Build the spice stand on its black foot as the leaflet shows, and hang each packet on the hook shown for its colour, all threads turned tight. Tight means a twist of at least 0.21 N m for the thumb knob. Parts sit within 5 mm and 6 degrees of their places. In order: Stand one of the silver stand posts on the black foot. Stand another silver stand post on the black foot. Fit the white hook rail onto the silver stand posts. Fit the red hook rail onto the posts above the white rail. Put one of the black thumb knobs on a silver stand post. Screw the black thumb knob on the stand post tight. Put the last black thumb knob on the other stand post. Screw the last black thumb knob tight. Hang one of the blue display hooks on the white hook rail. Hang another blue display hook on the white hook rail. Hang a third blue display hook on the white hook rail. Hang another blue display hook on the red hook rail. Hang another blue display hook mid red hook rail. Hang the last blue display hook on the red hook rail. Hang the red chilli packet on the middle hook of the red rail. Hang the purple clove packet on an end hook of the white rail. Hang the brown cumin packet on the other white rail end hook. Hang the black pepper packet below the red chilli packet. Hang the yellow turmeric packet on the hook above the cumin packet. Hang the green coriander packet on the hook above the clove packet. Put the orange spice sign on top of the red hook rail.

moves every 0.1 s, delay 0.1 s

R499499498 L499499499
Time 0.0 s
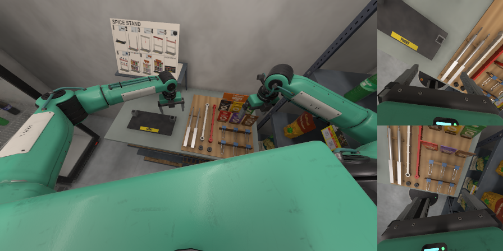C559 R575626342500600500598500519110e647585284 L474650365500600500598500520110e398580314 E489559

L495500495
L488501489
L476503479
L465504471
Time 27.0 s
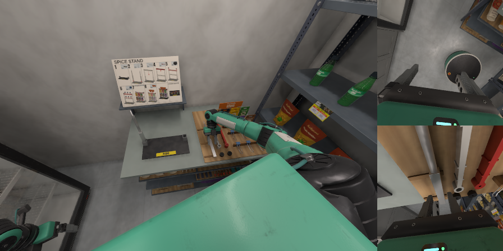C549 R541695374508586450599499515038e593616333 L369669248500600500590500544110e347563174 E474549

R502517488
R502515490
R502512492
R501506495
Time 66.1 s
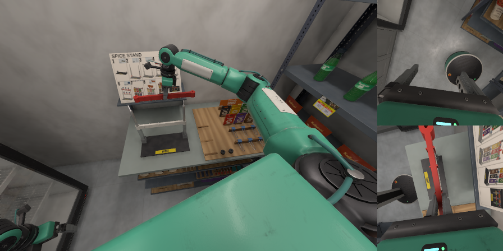C549 R464604392479598497485500599012e561570361 L369669248500600500590500544110e347563173 E474549

R479503491500499501500e479498501
R489506495
R498505498
hold
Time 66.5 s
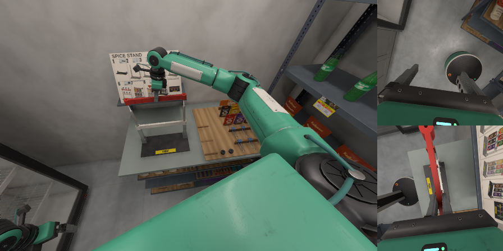C549 R453606389478598497485500599012e553571361 L369669248500600500590500544110e348563173 E474549

hold
hold
hold
hold
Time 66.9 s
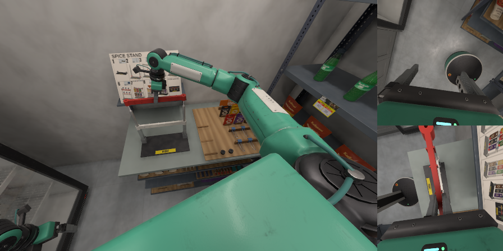C549 R453607389478597497485500599012e553571361 L369669248500600500590500544110e347563173 E474549

hold
R503498500
hold
hold
hold
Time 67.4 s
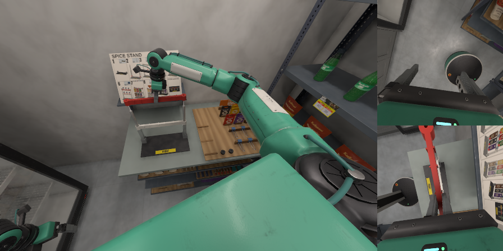C549 R454607389478597497485500599012e553571361 L369669248500600500590500544110e347563173 E474549

hold
R501501499
R501503498501501500500
R501505498
R502504499
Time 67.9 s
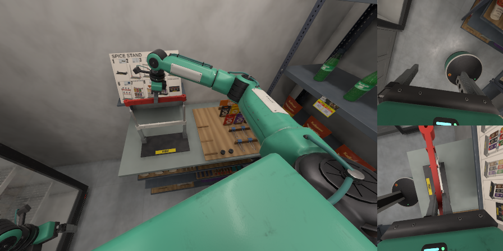C549 R453608388478598498485499599012e553571361 L369669248500600500590500544110e347563173 E474549

R502504500
R502504500
hold
R502500499
